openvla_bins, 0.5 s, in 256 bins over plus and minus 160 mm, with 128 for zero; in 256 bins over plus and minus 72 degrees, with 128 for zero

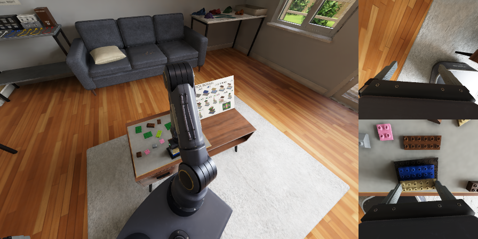R -7 199 820, 0 64 77, 88 -36 30, 88. L -627 494 428, 0 64 77, 66 -58 48, 110. Base. Head -49 50. Camera 1244, 0 -64 -77

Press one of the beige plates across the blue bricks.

127 129 129 128 128 128 182 128 128 128 128 128 128 255 128 128 128 128 128
